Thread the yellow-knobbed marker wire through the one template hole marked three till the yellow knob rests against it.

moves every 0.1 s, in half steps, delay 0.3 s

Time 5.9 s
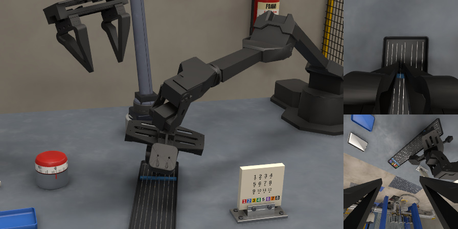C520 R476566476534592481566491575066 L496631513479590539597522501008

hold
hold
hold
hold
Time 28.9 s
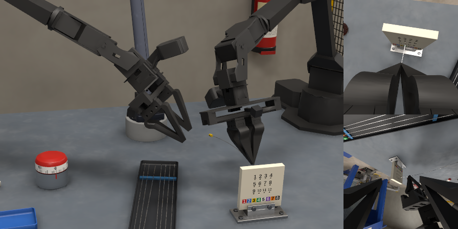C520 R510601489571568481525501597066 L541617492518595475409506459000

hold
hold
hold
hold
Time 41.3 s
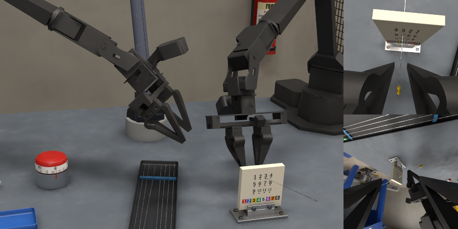C520 R510601489570568481525501597066 L541622495506594466405495469022

L487480534472508496500
hold
L495474503487504501500
hold
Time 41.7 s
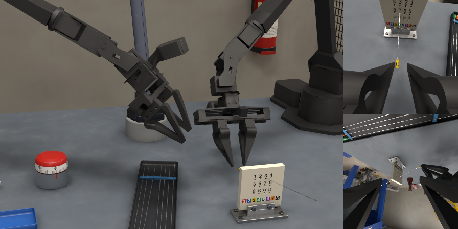C520 R510601489570568481525501597066 L538625506511585449404495471022

hold
L493474496
hold
hold
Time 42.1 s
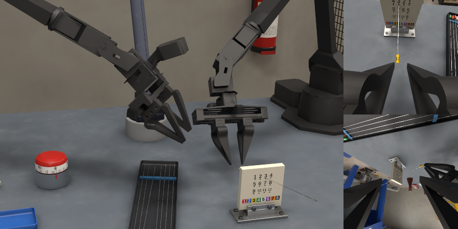C520 R510601489570568481525501597066 L538625507512582445404496473022

L498488491491500502495
L503502486488498500500
L510512482486496497500
L512518480487498495500
L508512483489500496500
L505504487492500498500
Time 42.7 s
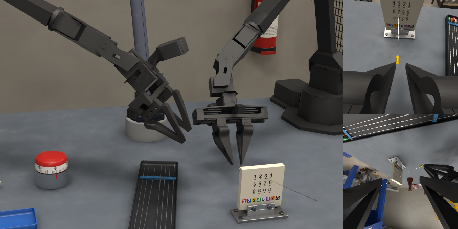C520 R510601489570568481525501597066 L538625507512581442404494472017

L502498492
L501496496498500500483
hold
hold
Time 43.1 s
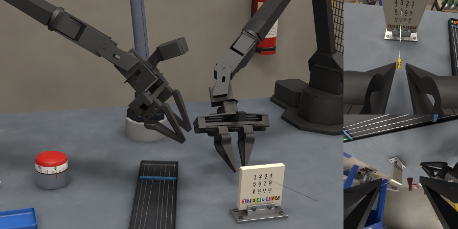C520 R510601489570568481525501597066 L540628504515577438404495471017

hold
hold
hold
L497478495499500504500
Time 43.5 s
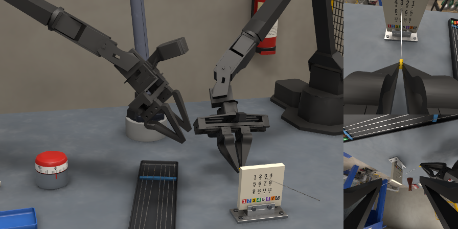C520 R510601489570568481525501597066 L540628504515577438404495471005

L493464494503500507500
L493452496511500508500
L486440499518500512500
L485434501525498515500
L490434500529496516500
L491440492529496516500
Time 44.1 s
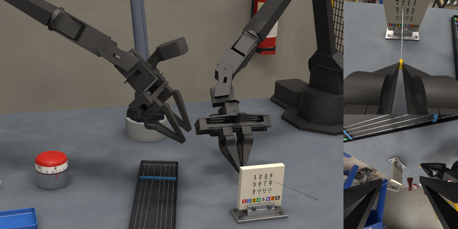C520 R510601489570568481525501597066 L541628505515580441404497471005

L494448480526496514500
L498454459518496512500
L504464442512496511500
L508478432509496508500
